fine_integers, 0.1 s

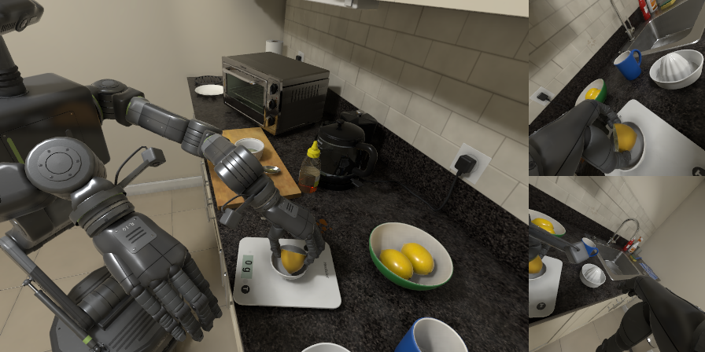R 632 -129 166, 26 -2 -97, 96 -9 26, 96, tips 16 -12 123, 22 106 124, 4 106 125, -12 107 122, -28 103 103. L 722 92 67, 12 3 -99, -97 -22 -12, 47, tips 15 -14 124, 21 -75 126, 5 -77 125, -12 -70 122, -28 -72 109. Camera 814 -258 529, -36 72 -59, 88 48 5
63192,-12865,16576,21674,19820,2685,9600,1562,-1245,12275,2153,10592,12416,391,10611,12533,-1247,10697,12180,-2786,10310,10294,72177,9222,6689,-23762,19016,-1126,4741,1541,-1352,12427,2087,-7458,12561,458,-7729,12522,-1233,-6955,12161,-2750,-7171,10936

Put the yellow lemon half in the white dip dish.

63172,-12868,16597,21675,19821,2693,9600,1527,-1337,12272,2147,10602,12419,396,10629,12531,-1237,10643,12165,-2801,10383,10215,72170,9240,6618,-23759,19013,-1128,3266,1641,-2452,12275,2066,-6758,12439,403,-7216,12395,-1235,-6949,12164,-2742,-7156,10935
